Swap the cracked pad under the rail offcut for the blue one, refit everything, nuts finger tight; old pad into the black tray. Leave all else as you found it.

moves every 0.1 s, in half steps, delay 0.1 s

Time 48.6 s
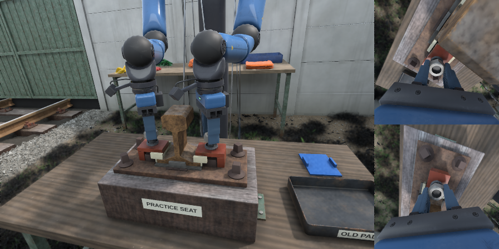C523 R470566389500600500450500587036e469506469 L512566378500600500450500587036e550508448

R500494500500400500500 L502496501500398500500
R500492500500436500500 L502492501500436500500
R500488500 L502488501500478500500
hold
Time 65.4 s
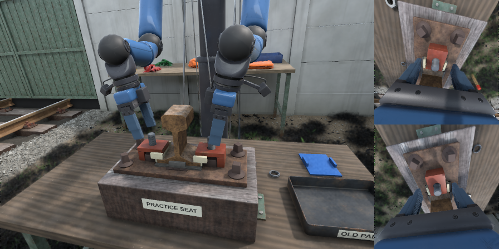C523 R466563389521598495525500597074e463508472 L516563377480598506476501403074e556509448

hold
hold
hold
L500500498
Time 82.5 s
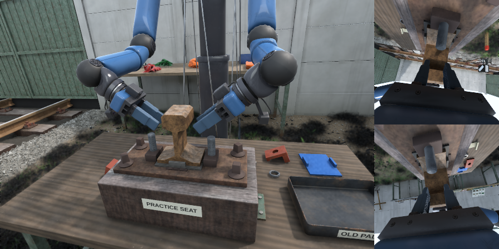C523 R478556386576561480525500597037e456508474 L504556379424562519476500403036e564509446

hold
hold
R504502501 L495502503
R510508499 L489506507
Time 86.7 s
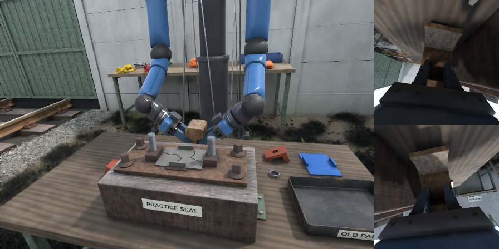C523 R500595433576562481525499597037e468521514 L508595431424562519476501403036e572521487

R505490497 L494490500
R506494499 L494494501
R506502499 L494502501
R506508499 L494508501
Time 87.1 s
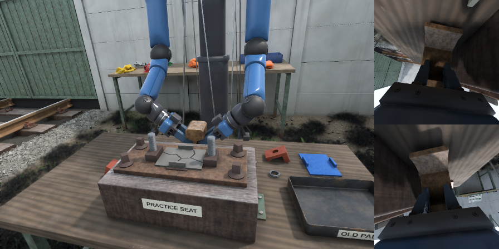C523 R500597433576562481525499597037e468520513 L508597431424562519476501403036e572521486

R505512497 L494512500
R505510497 L494510500
R505504497 L496506499
R505506497 L496508501
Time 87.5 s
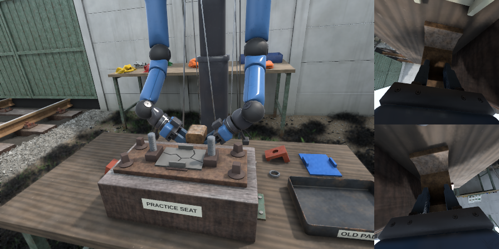C523 R500601433576561480525500597037e467520509 L508601431424562519475500403036e571520483

hold
hold
hold
hold
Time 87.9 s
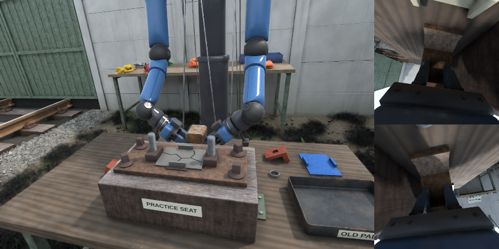C523 R500602432576562480525500597037e467520509 L508602431424562520475500403036e571520482

R497492503500500500500 L506492500
R487484505 L516484498
R473474509 L529474493
R463468509 L537466491500500500492
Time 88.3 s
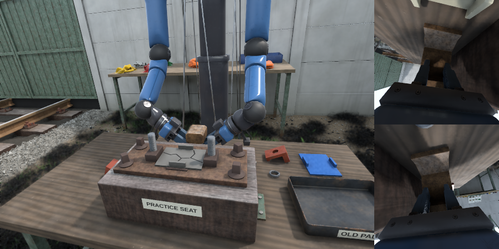C523 R498600433576562480525500597037e467520511 L510600430424562519475500403036e572520484

R465472509 L533462492
R473478507 L523456492500500498500
R486488503 L504438483497500486500
L484422471495500472500
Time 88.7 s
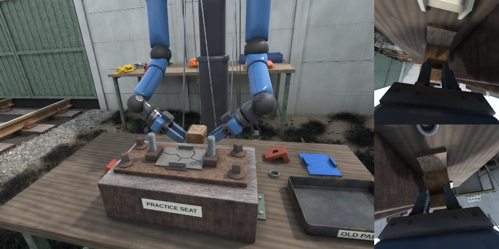C523 R491594435576562480525500597037e468520514 L516588427427565518475500403028e573521489

R500498500 L465418451490502451500
L451426430483502434500
L443446413480500421500
L441468406478498415500
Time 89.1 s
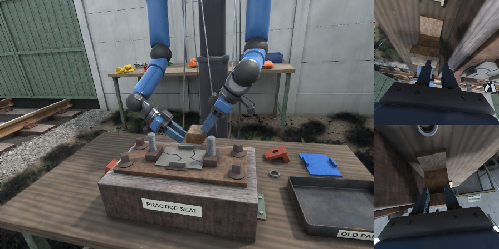C523 R491594435576562480525500597037e468521514 L506573413465593510474500403028e566520477

L445484415480498422500
L455492429483498432500
L467494444486500446500
L480494464489500464500
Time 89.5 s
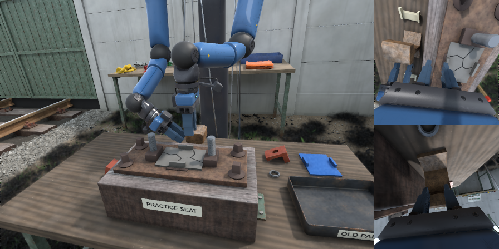C523 R491594435576562480525500597037e468520514 L496571398512599498476501403028e542509457

L491496482493500481500
L498498492498500492500
L500500498500500498500
hold
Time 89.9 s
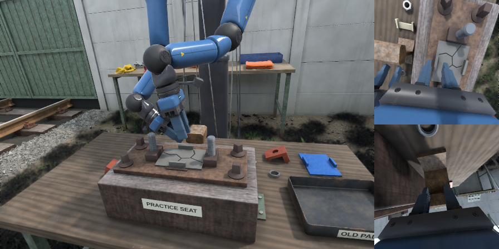C523 R491594435576562480525500597037e468520514 L494571394525597494476500403028e536505453

hold
hold
hold
hold
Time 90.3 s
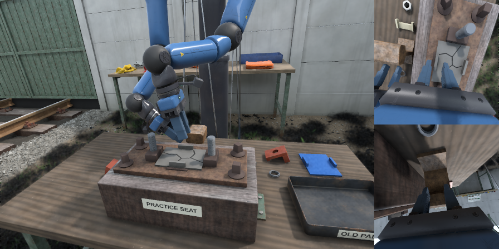C523 R491594435576562480525500597037e468520514 L494571394525597494476500403028e536505454

L500508500
L500518500500502498500
L498534500
L498544500500500500500
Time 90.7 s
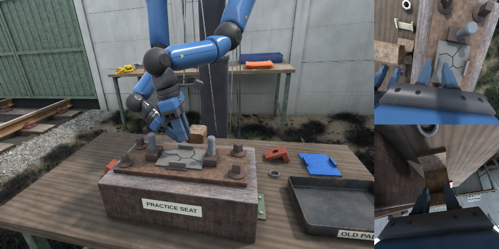C523 R491594435576562480525500597037e468520514 L494574394526596493475500403028e535504453

L500538500
L502522500500500500472
L502510500
L500504500
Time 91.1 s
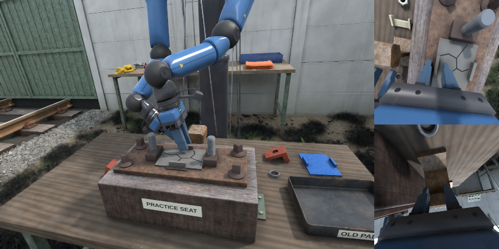C523 R491594435576562480525500597037e468520514 L494581394526596494475500403018e534503452

hold
hold
hold
hold
L500486500
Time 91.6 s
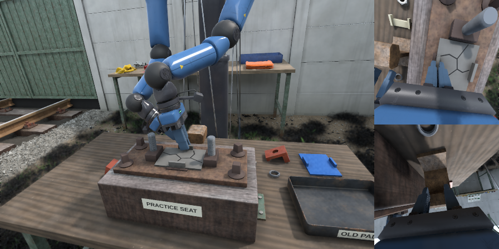C523 R491594435576562480525500597037e468520514 L494581394526596494475500403007e534503452

L500466500
L500430500
L504400499
L524404498
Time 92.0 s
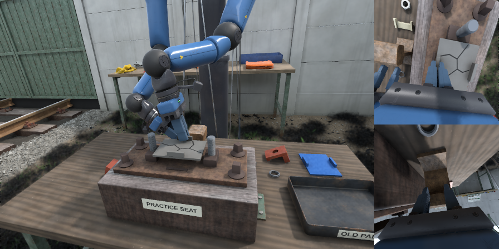C523 R491594435576562480525500597037e468520514 L494567394525597493475500403007e537505454

L550426493500498500500
L585460486
L617486480500498498500
L635498478500496498500
